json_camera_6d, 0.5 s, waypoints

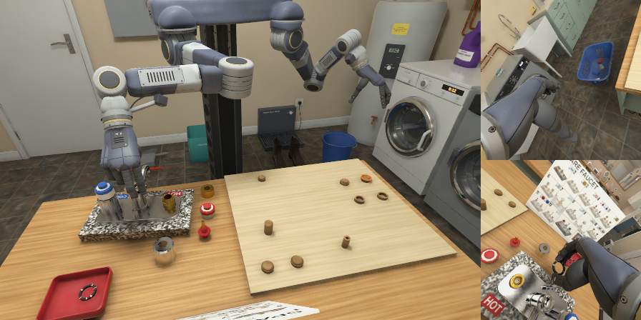R -238 61 607, 2 83 55, 29 52 -80, 26, tips 16 26 124, 23 65 124, 6 69 125, -9 40 58, -21 40 53. L 490 -222 993, 2 84 55, -89 -24 40, 96, tips 15 12 123, 21 -106 124, 4 -106 125, -13 -107 122, -28 -104 102. Base. Camera 539, -2 -84 -55
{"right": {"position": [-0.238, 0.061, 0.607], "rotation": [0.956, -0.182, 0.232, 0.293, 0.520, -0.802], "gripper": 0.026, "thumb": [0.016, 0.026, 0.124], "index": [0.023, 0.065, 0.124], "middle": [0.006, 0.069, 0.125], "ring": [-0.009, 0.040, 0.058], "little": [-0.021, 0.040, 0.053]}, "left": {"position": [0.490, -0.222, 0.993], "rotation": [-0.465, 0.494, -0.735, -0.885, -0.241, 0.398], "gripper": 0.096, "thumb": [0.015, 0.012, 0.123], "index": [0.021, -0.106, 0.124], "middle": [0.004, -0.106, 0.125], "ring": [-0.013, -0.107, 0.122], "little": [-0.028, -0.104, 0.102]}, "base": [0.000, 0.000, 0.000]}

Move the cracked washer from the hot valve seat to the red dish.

{"right": {"position": [-0.282, 0.118, 0.562], "rotation": [0.998, 0.019, -0.064, -0.064, 0.550, -0.833], "gripper": 0.011, "thumb": [0.016, 0.037, 0.122], "index": [0.023, 0.063, 0.124], "middle": [0.006, 0.060, 0.123], "ring": [-0.010, 0.042, 0.056], "little": [-0.021, 0.041, 0.051]}, "left": {"position": [0.490, -0.222, 0.993], "rotation": [-0.465, 0.494, -0.735, -0.885, -0.241, 0.398], "gripper": 0.096, "thumb": [0.015, 0.012, 0.123], "index": [0.021, -0.106, 0.124], "middle": [0.004, -0.106, 0.125], "ring": [-0.013, -0.107, 0.122], "little": [-0.028, -0.104, 0.102]}, "base": [0.000, 0.000, 0.000]}
